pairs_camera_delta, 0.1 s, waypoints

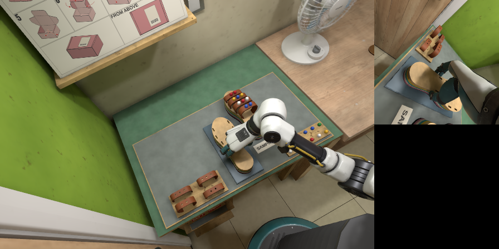R 186 89 858, 11 32 94, -90 44 -5, 53, tips 15 20 124, 24 88 126, 6 88 125, -10 43 55, -22 42 50. Base. Camera 896, -17 -46 -87

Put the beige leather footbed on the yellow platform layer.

position x=+0 y=+1 z=+2 rotation rx=+0.1 ry=+0.0 rz=+0.0 grip=-4 thumb thumb_x=+0 thumb_y=-2 thumb_z=+0 index index_x=+0 index_y=+2 index_z=+0 middle middle_x=+0 middle_y=+1 middle_z=+0 ring ring_x=+0 ring_y=-1 ring_z=+0 little little_x=+0 little_y=+0 little_z=+0 | base forward=-1 left=+0 turn_left=+0.1
